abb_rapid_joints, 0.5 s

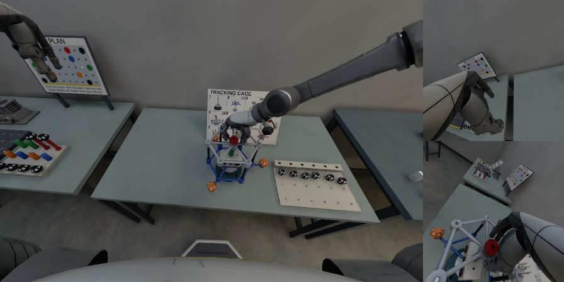R joints 110 56 -131 113 -54 7 155, 523 -77 1031, 0 1 -100, 43 90 0, 47, tips 13 19 134, 26 83 135, 7 83 135, -11 45 67. L joints 88 104 -60 134 85 -91 81, 503 418 1312, 0 0 -100, -87 -49 0, 35, tips 13 -16 134, 16 -87 136, 7 -47 80, -11 -43 71. Torso joints 791. Base. Camera 132 4 1485, 64 2 -77, 3 -100 0
T_ROB_R: MoveAbsJ [109.7,56.0,-130.6,112.6,-53.8,6.5,155.3], vmax, fine, tool0;
T_ROB_R: g_MoveTo 47.4;
T_ROB_R: Set_thumb [13.5,19.5,134.1];
T_ROB_R: Set_index [25.9,82.9,135.3];
T_ROB_R: Set_middle [7.0,83.3,135.0];
T_ROB_R: Set_ring [-10.8,44.7,66.8];
T_ROB_L: MoveAbsJ [88.3,103.7,-59.6,134.5,84.5,-91.2,81.1], vmax, fine, tool0;
T_ROB_L: g_MoveTo 34.8;
T_ROB_L: Set_thumb [12.9,-15.6,133.7];
T_ROB_L: Set_index [15.8,-86.6,135.5];
T_ROB_L: Set_middle [6.9,-46.7,79.8];
T_ROB_L: Set_ring [-11.1,-43.4,71.0];
Set_torso [791.0];
Set_base [0.0,0.0,0.0];

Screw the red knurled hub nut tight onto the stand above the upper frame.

T_ROB_R: MoveAbsJ [92.3,59.4,-108.2,104.6,-46.6,30.7,121.9], vmax, fine, tool0;
T_ROB_R: g_MoveTo 47.2;
T_ROB_R: Set_thumb [13.5,19.0,134.1];
T_ROB_R: Set_index [25.9,81.8,135.5];
T_ROB_R: Set_middle [7.0,82.3,135.0];
T_ROB_R: Set_ring [-10.8,43.7,71.5];
T_ROB_L: MoveAbsJ [88.1,103.7,-59.7,134.5,84.4,-91.1,81.2], vmax, fine, tool0;
T_ROB_L: g_MoveTo 34.9;
T_ROB_L: Set_thumb [13.0,-15.3,133.7];
T_ROB_L: Set_index [16.3,-87.0,135.5];
T_ROB_L: Set_middle [6.9,-46.8,79.7];
T_ROB_L: Set_ring [-11.1,-43.6,70.7];
Set_torso [791.9];
Set_base [0.0,0.2,0.0];
